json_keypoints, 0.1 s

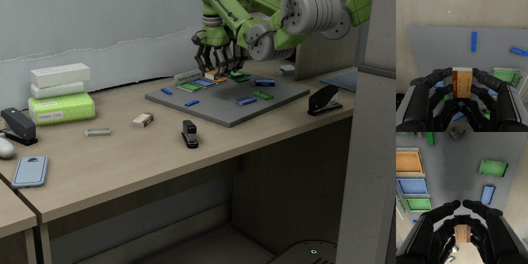R 441 -8 111, 0 13 -99, -100 2 0, 3, tips 18 -10 146, 18 9 147, -18 9 147, -18 -9 146. L 442 61 112, 0 -7 -100, 100 0 0, 32, tips 18 24 146, 18 -24 146, -18 -24 146, -18 23 146. Base. Camera -645 1334 625, 62 -68 -39, -74 -67 1
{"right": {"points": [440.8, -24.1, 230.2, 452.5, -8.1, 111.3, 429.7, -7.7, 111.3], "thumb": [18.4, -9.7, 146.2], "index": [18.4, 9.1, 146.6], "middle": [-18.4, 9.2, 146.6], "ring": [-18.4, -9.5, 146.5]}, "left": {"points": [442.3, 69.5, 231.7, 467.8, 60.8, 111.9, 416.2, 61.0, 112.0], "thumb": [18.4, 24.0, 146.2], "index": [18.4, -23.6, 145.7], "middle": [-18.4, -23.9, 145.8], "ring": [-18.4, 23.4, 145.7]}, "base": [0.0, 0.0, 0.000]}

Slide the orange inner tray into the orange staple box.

{"right": {"points": [440.1, -21.9, 229.7, 452.1, -5.9, 110.8, 429.2, -5.6, 110.8], "thumb": [18.4, -9.8, 146.2], "index": [18.4, 9.4, 146.7], "middle": [-18.4, 9.4, 146.7], "ring": [-18.4, -9.8, 146.6]}, "left": {"points": [441.2, 69.5, 232.3, 459.3, 60.9, 112.5, 422.6, 61.0, 112.6], "thumb": [18.4, 16.9, 144.2], "index": [18.4, -12.1, 142.4], "middle": [-18.4, -11.5, 142.5], "ring": [-18.4, 9.7, 141.0]}, "base": [-0.1, 0.0, 0.000]}
